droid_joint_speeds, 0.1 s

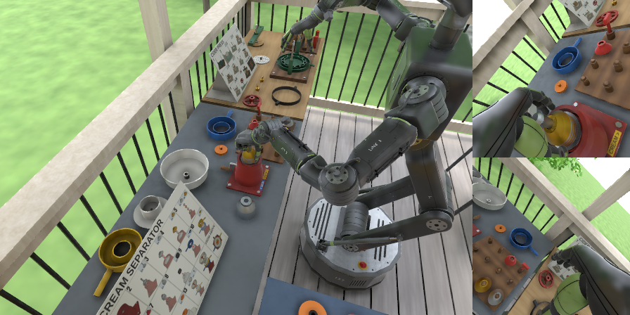R joints 105 55 -89 117 77 -73 50, 478 -177 391, -1 0 -100, 96 26 -1, 96, tips 15 -12 123, 21 106 124, 4 106 125, -13 107 122, -28 104 102. L joints 52 57 -66 100 57 -49 19, 525 247 156, 2 0 -100, -90 43 -2, 63, tips 15 -7 124, 24 -85 126, 6 -85 125, -9 -40 65, -21 -39 58. Torso joints 450. Base. Camera 248 1006 964, 28 -64 -72, -92 -39 -1

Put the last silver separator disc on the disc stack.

[0.00, 0.00, 0.00, 0.00, 0.00, 0.00, 0.00, 0.00, 0.000, 0.000, 0.000, 0.000, 0.000, 0.000, 0.000, 0.000, 0.000, 0.000, 0.000, 0.000, 0.000, 0.000, 0.000, 0.00, -0.01, 0.00, -0.01, 0.00, 0.00, 0.00, 0.32, 0.000, 0.000, 0.000, 0.000, 0.000, 0.000, 0.000, 0.000, 0.000, 0.000, 0.000, 0.000, 0.000, 0.000, 0.000, 0.000, 0.000, 0.000, 0.00]
